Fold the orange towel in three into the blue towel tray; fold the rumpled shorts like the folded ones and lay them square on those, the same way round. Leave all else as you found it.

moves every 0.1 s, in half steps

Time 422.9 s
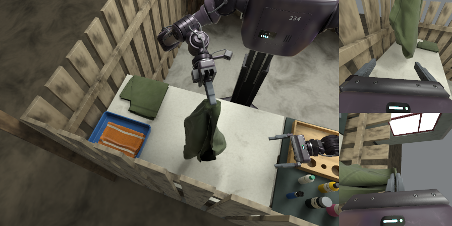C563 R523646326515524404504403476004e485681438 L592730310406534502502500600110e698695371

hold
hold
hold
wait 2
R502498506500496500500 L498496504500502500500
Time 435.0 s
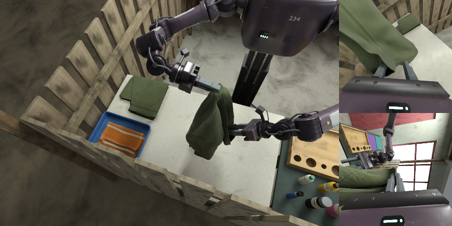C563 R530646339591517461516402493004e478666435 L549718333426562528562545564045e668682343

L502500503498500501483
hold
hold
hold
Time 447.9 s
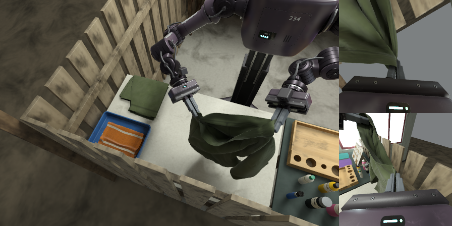C563 R513677331543531415416480450004e492691454 L564648303445514418565446447002e679642335

R522530498504500499500 L497486502481506482500
R522528498 L497488502481506482500
R520528500503502500500 L497488502482506484500
R518526501 L498488504482504484500
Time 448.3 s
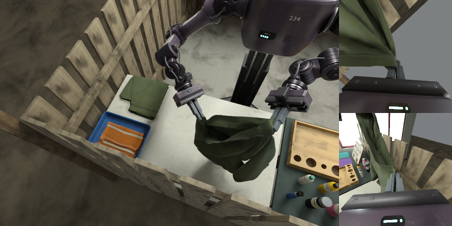C563 R517683330543533416415482450004e494694455 L563645303443510419554430453002e681636336

R518524501502500499500 L498488504485504484500
R514522499502500499500 L498490504486504486500
R512520499 L497492502487502490500
R513516500503500500500 L500492503488502491500
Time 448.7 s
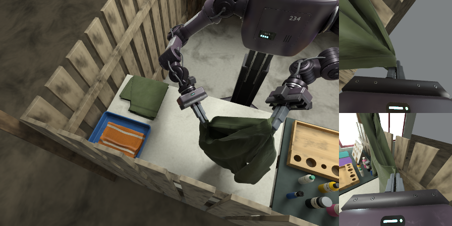C563 R520688329543533416415483450004e496696455 L562643303442507419545420460002e681632336

R508510501
L502496503
hold
hold
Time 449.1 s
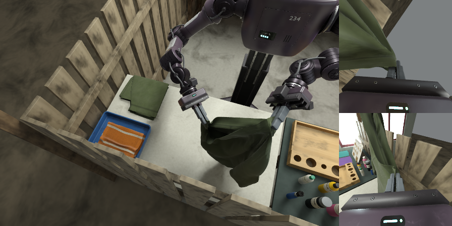C563 R521690329543534416415483450004e496696455 L562643303441507419543418462002e681631337

L501498504499500498500
R502500503500500500540
R502500503500500500540 L502498503
R502500503500500500540
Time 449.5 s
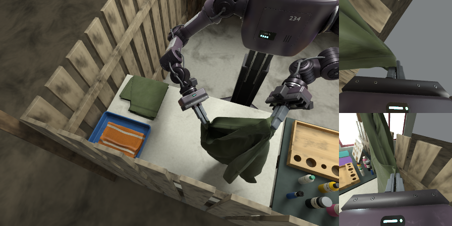C563 R521690329543534416415483450006e496696455 L562643303441507419543418462002e681632337

R500500503500500500540
R500500503500500500530
hold
hold
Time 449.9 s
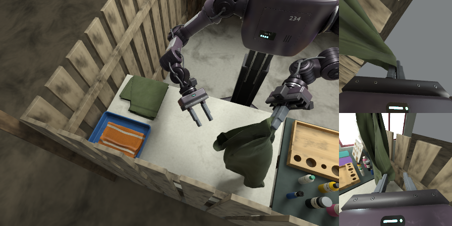C563 R521690329543534416415484450049e496696455 L562643303441507419543418462002e681632337

hold
R502500503
R500504510
R496510518503500500500
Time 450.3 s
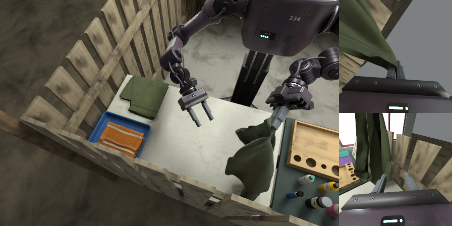C563 R521690330543534416415484450051e496696456 L562643303441507419543418462002e681632337

R491516525506500498500
R489520529506500498500
R488520530506500498500e507500522
R488522533506500498500
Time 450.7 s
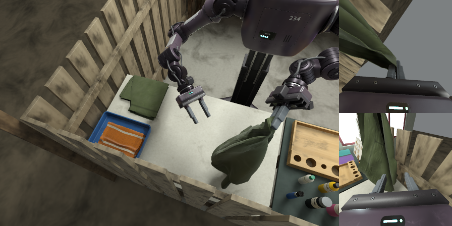C563 R518694335543537418415487449051e497695461 L562643303441507419543418462002e681631337

R487524536509500498500
R488526537509500498500
R486526537507500499500
R487526538507500499500
